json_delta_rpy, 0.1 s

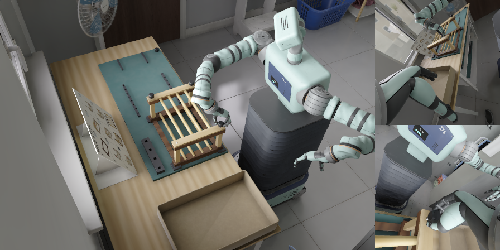R 476 71 212, 0 0 -100, -87 50 0, 20, tips 13 22 104, 18 55 105, 4 55 105. L 299 463 281, 0 0 -100, -76 64 0, 81, tips 13 10 103, 18 -89 104, 3 -90 105. Base. Camera 1096 982 1489, -29 -58 -76, -90 43 1

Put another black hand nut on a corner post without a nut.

{"right": {"position": {"x": -0.6, "y": -1.4, "z": -2.6}, "rotation": {"roll": 0.6, "pitch": 0.4, "yaw": 0.0}, "grip": 0.07}}
